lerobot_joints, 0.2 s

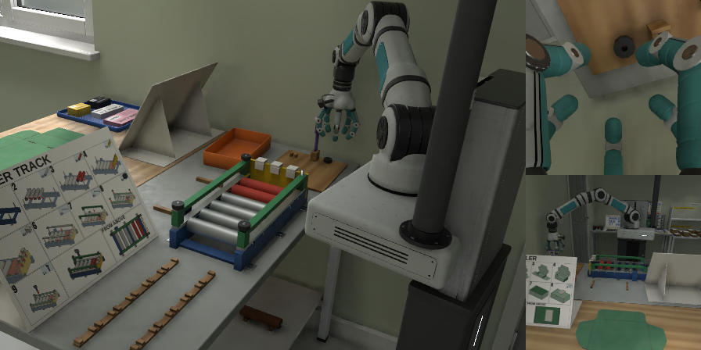R joints 51 56 64 0 61 12, 491 -531 122, -1 1 -100, 45 -89 -1, 70, tips 0 -43 147, 41 -13 147, 26 35 147, -25 35 146, -41 -13 146. Torso joints 692. Base. Camera -289 1046 756, 51 -75 -42, -81 -58 7
{"j1.pos": 50.9, "j2.pos": 56.3, "j3.pos": 63.6, "j4.pos": 0.1, "j5.pos": 60.7, "j6.pos": 12.4, "grip.pos": 45, "thumb_x.pos": 0.0, "thumb_y.pos": -43.2, "thumb_z.pos": 146.6, "index_x.pos": 41.0, "index_y.pos": -13.3, "index_z.pos": 146.6, "middle_x.pos": 25.5, "middle_y.pos": 34.9, "middle_z.pos": 146.6, "ring_x.pos": -25.4, "ring_y.pos": 35.0, "ring_z.pos": 146.4, "little_x.pos": -41.0, "little_y.pos": -13.2, "little_z.pos": 146.4, "t1.pos": 691.8, "forward.pos": 0.0, "left.pos": 0.0, "turn_left.pos": 0.0}

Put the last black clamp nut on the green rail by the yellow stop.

{"j1.pos": 51.1, "j2.pos": 60.7, "j3.pos": 63.4, "j4.pos": 0.2, "j5.pos": 55.8, "j6.pos": 11.2, "grip.pos": 45, "thumb_x.pos": 0.0, "thumb_y.pos": -43.3, "thumb_z.pos": 146.6, "index_x.pos": 41.1, "index_y.pos": -13.3, "index_z.pos": 146.6, "middle_x.pos": 25.5, "middle_y.pos": 35.1, "middle_z.pos": 146.5, "ring_x.pos": -25.6, "ring_y.pos": 35.0, "ring_z.pos": 146.2, "little_x.pos": -41.1, "little_y.pos": -13.3, "little_z.pos": 146.4, "t1.pos": 691.9, "forward.pos": 0.0, "left.pos": -0.1, "turn_left.pos": 0.0}
